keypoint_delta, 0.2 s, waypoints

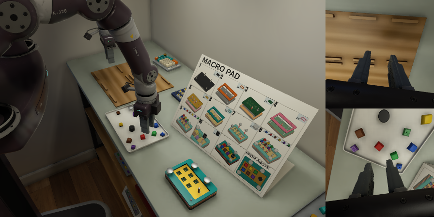R -59 608 654, -1 100 -1, 42 1 91, 28. L -258 563 1086, -1 100 -1, -41 0 91, 36. Base. Camera 683, -1 63 78, 100 1 0

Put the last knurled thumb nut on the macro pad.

R484500536521501496480500505 L499500500501500500502500500 B500500501
